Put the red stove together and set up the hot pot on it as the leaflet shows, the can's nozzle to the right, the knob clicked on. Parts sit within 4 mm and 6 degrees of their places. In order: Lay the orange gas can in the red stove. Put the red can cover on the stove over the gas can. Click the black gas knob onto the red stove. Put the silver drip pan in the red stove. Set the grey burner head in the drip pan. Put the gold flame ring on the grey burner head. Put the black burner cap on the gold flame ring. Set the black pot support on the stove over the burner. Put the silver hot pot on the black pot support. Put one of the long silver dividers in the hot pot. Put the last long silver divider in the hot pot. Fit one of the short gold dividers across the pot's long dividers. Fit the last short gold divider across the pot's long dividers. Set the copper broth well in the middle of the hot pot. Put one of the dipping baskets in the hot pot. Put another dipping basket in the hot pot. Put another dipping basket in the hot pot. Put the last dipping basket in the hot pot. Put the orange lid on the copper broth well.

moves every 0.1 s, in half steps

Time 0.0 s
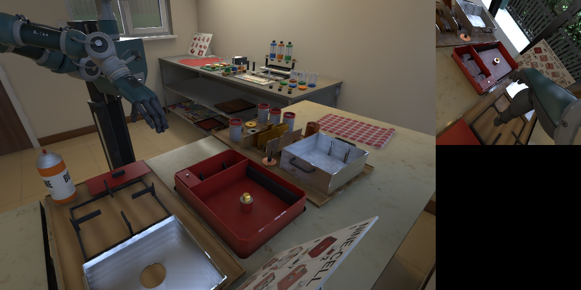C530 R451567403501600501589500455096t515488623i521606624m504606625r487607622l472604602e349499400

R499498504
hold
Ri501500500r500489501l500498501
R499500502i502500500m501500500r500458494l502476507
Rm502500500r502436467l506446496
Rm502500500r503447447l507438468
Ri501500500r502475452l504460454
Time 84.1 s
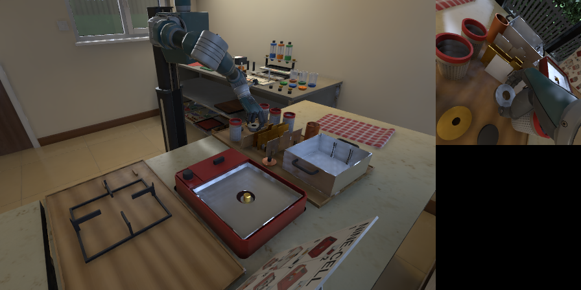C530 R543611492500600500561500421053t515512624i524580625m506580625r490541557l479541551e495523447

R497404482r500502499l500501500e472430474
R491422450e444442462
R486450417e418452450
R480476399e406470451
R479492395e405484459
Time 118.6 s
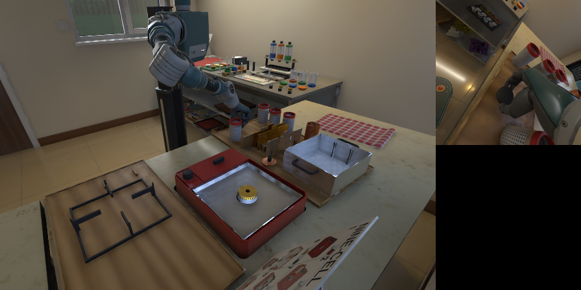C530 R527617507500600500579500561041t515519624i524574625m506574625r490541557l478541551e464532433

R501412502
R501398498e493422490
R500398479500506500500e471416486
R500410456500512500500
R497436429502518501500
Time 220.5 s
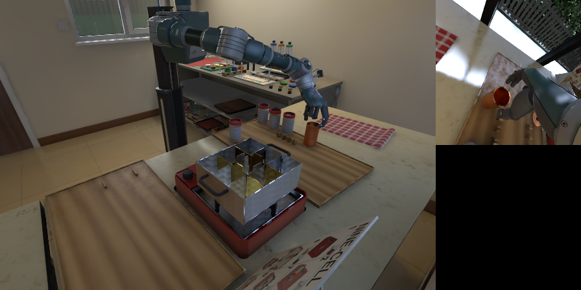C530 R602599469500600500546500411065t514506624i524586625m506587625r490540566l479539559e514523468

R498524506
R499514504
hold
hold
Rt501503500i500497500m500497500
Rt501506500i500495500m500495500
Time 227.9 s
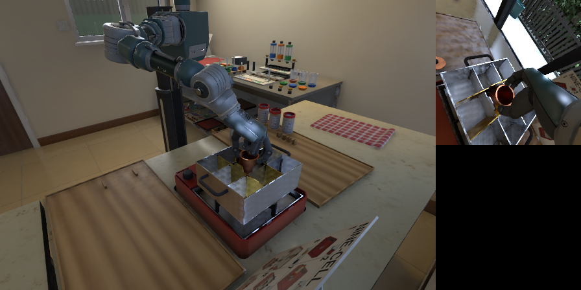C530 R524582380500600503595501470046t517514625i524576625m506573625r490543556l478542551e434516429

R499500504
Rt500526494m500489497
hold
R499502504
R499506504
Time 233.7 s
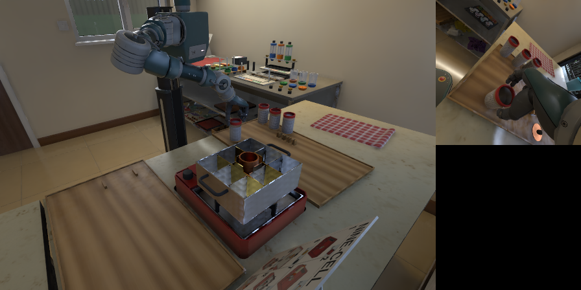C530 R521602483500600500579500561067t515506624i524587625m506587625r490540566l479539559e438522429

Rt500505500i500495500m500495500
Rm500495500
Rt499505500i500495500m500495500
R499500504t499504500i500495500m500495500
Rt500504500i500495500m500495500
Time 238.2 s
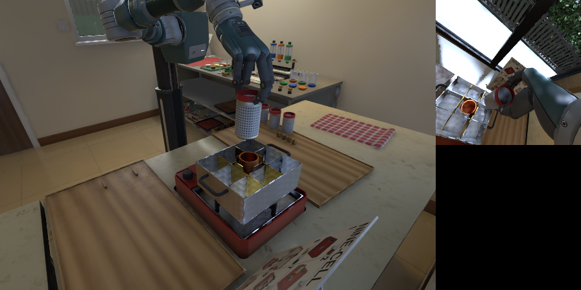C530 R519535365500600501557501418046t515515624i524577626m507576625r490542556l478542551e437502430

R498580448498522501500
R497594472498512499500
R496586491498506499500
R498562499
R501532504
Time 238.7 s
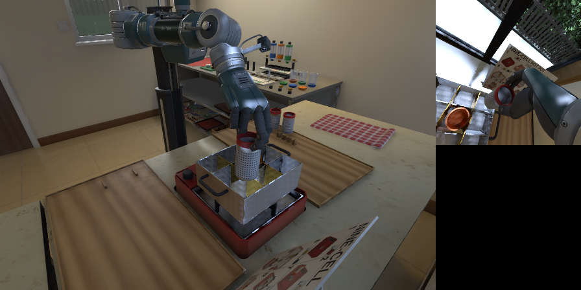C530 R519556356500600501546501411046t515515624i524577626m507576625r490542556l478542551e441508429

hold
hold
hold
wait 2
R498496506t503526495i498486497r500501500
hold
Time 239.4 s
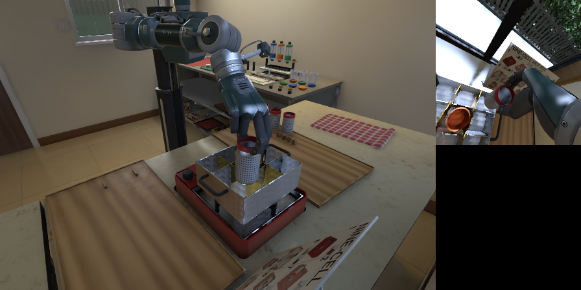C530 R519557356500600500547500412046t515515624i524577626m507576625r490542556l478542551e441508429

hold
hold
R497520503
R497544503502500499500
R496560505505500497500
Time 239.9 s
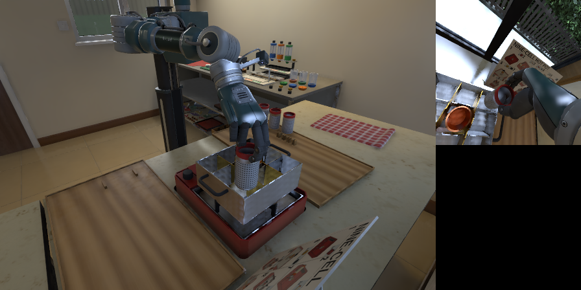C530 R519564356501600502547501412046t516515624i523577626m507575625r490543556l478542551e441510429

R496564505505500497500e508518500
R497566503
R499562504
R498556506
R499544504
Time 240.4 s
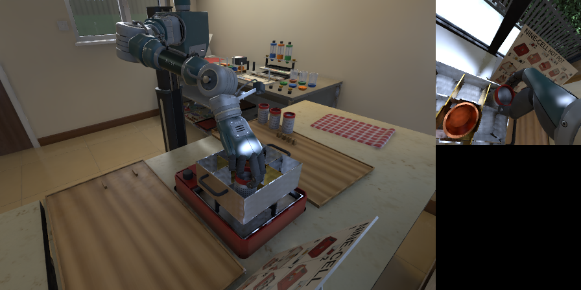C530 R519580356501600504546503411046t516515624i523577626m507575625r490543556l478542551e443515429

R499524504
hold
hold
hold
R499500504t501526495m499489497
R501504504t500520497i499490499m500491498
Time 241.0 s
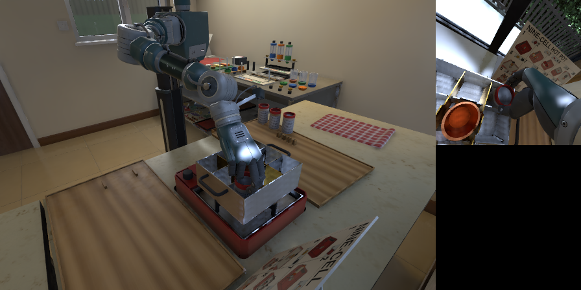C530 R519583356502600503546502411046t516514624i523576625m506575625r490543556l478542551e443517429

R501504504t500507499i500496499m500497499
Rt500499500i500501500m501501500
Ri500502500
Rt501499500i500502500m500502500
Rt501499500i500503500m500503500
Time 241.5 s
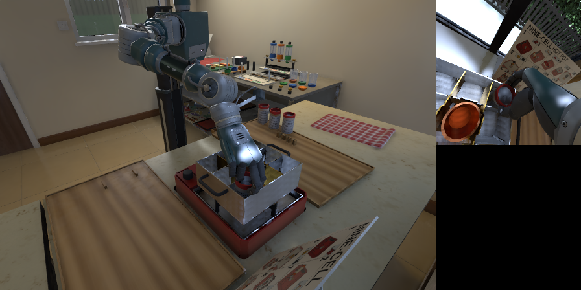C530 R519584356501600504546503411051t516512624i524579625m507577625r490543556l478542551e444517429

Rt500496500i500505500m500507500r500499501l500499501
Rt500492500i500509500m500510500r500497503
Rt499494500r500498506l500499504
Rt499497500m499506500l500499504
Rr500500503l501499506
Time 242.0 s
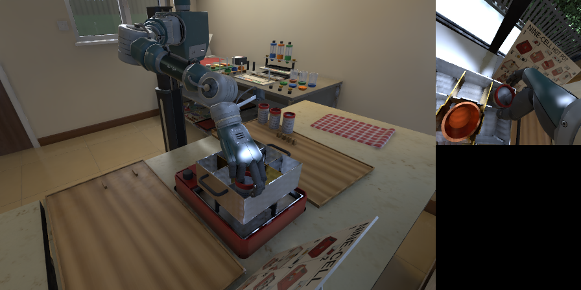C530 R519584356501600504546502411068t515505624i524588625m506588625r490541562l478540555e444517429

Rm500501500r500500502
R499492504r500500502l501499504
R499468504l500500502
R500442508t500501500r500500503l500500502
R504426524500498500500t500505500i500498500m500497500r500500502l501500500
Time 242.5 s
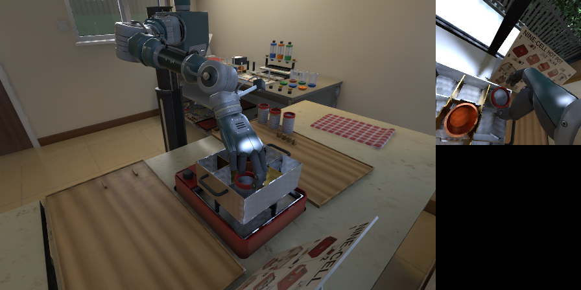C530 R519576357501600503547502412067t515506624i524588625m507588625r490540565l479539559e442515429

R510426544500494500500t500501500i501500500m500499500r500500502l500500501e477472502
R518452576500492500500i500499500e468474504
R524484602500488500500
R527504613500488500500
R527510613500488500500
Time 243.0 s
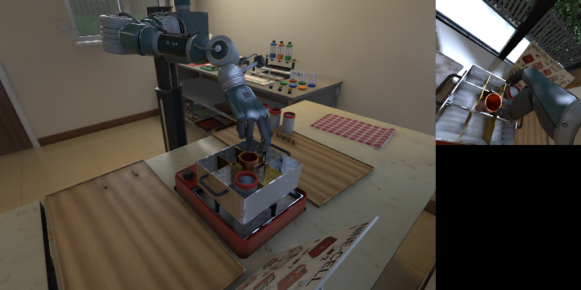C530 R525569380501600503554501416065t515507624i524587625m507587625r490540566l478539560e433511429

R527514613500486500500
R527514611500486500500
R527514611502488501500e506496500
R529514612502488501500
R529514614500486500500
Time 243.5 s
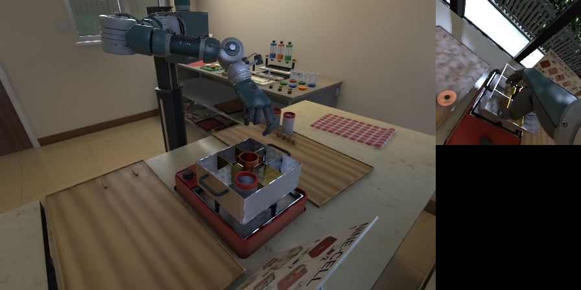C530 R532573409501600502564501423065t515507624i524587625m507587625r490540566l478539560e433511429

R527516613500486500500
R525516611500488500500
R527514611500488500500e536500498
R527514611500486500500e544500498
R527514611500486500500e552506500
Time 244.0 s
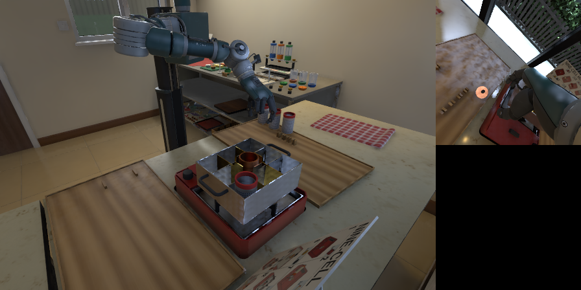C530 R539577438500600502573501432065t515507624i524587625m507587625r490540566l478539560e442512429

R527516613500488500500e556504499
R525516611500488500500e563506503
R527512611500486500500e571508507
R527518613500486500500e579514514
R527516611500488500500e583510517
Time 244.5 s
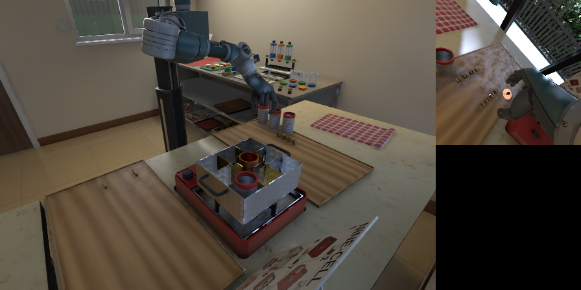C530 R547582468500600501581501441065t515507624i524587625m507587625r490540566l478539560e461514431

R525514611500488500500e585512524
R527514611500488500500
R527514613500486500500
R527514611498486499500e589520546
R525516611498488499500e587518551
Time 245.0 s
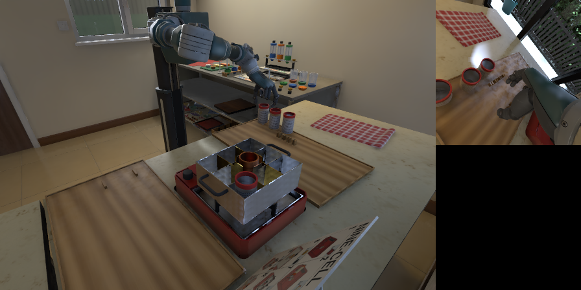C530 R554586497500600500587500451065t515507624i524587625m507587625r490540566l478539560e485518440

R525518611500488500500e585516559
R525522611500488500500e580522564
R526524609501488498500e572528568
R524526602501488498500e564528570
R517530580500490500500
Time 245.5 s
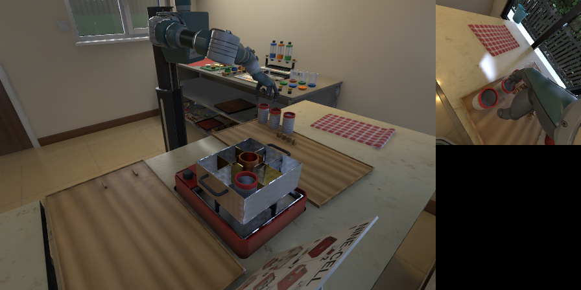C530 R561592525500600500592500460065t515507624i524587625m507587625r490540566l478539560e506524458

R512530555500494500500
R505518526
R500506508
hold
hold
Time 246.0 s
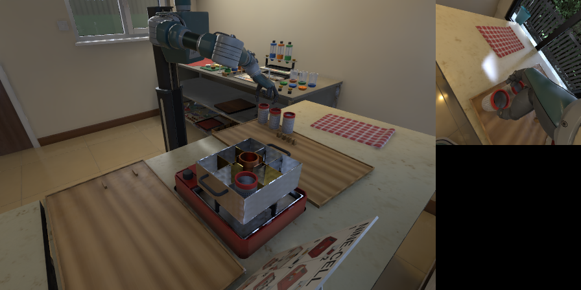C530 R562596530500600500592500462065t515507624i524587625m507587625r490540566l478539560e510528463

hold
hold
hold
R500500500
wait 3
R493512504
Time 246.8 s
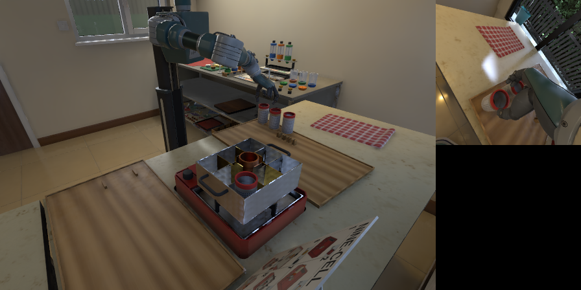C530 R562596529500600500592500462065t515507624i524587625m507587625r490540566l478539560e510528463

R486524504
R489530503
R496528501
R499518502
hold
